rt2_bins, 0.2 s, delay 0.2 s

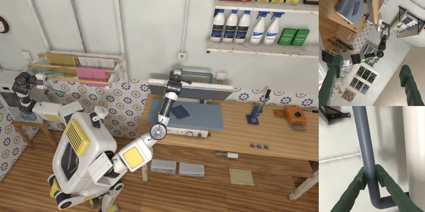R 864 -75 1371, 75 60 -28, -20 -20 -96, 13. L 120 280 1387, 79 -59 -15, 32 19 93, 124. Camera -33 -965 2213, 45 57 -69, 79 -61 1

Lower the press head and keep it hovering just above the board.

0 113 113 111 126 129 128 255 128 128 128 128 128 128 0
